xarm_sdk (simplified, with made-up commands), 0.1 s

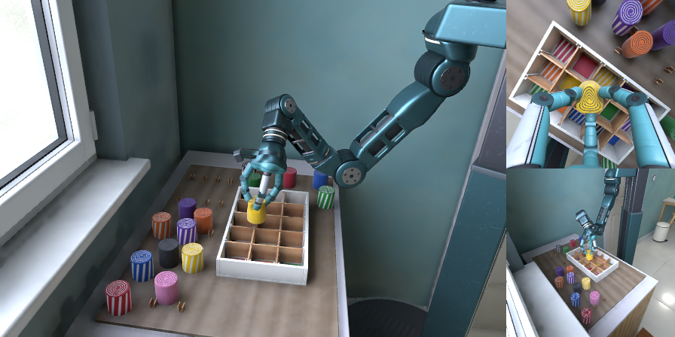R 347 402 137, 10 24 -97, 61 -78 -13, 30, tips 0 -23 153, 20 12 153, -20 12 153. Base. Camera -206 1130 707, 55 -70 -46, -78 -63 3
arm.set_servo_cartesian([346.6, 401.6, 136.9, -172.3, -12.9, 36.5])
arm.set_gripper_position(172)
arm.move_thumb(0.0, -23.0, 152.6)
arm.move_index(20.3, 11.7, 152.5)
arm.move_middle(-20.2, 11.7, 152.6)
base.move(0.0, 0.0, 0.0)

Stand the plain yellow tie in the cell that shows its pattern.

arm.set_servo_cartesian([309.2, 417.7, 133.4, -172.3, -12.8, 43.7])
arm.set_gripper_position(154)
arm.move_thumb(0.0, -21.2, 151.7)
arm.move_index(18.6, 10.3, 151.6)
arm.move_middle(-18.3, 10.2, 151.5)
base.move(-0.1, 0.0, 0.0)
